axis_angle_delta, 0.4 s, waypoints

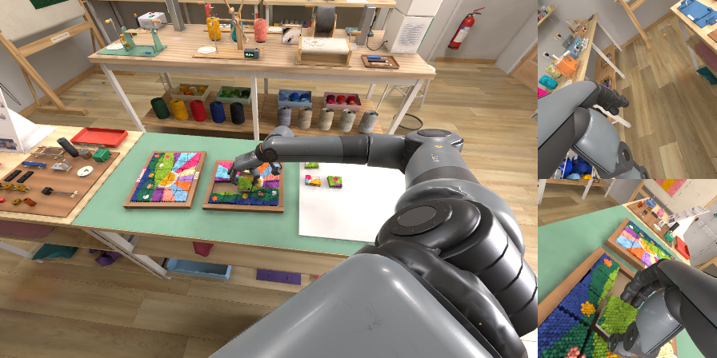R 560 -206 56, 6 7 -100, 56 82 9, 47, tips 17 13 124, 26 76 124, 6 78 125, -14 43 56. L 484 477 308, 0 1 -100, -39 -92 0, 96, tips 17 13 122, 29 -106 123, 6 -107 125, -18 -107 121. Base. Head -31 50. Camera 116 -39 632, 54 -33 -77, -52 -85 0

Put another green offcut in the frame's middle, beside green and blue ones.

right position: -0.2 -0.4 -0.5; rotation: 0.53 -0.82 0.22 1.5; gripper: 3.2; thumb: 0.1 1.2 -0.1; index: 0.0 -0.4 -0.1; middle: 0.0 -0.6 -0.1; ring: 0.0 0.0 0.0
left position: 0.0 0.0 0.0; ring: 0.0 0.0 0.0
base: 0.0 0.0 0.0
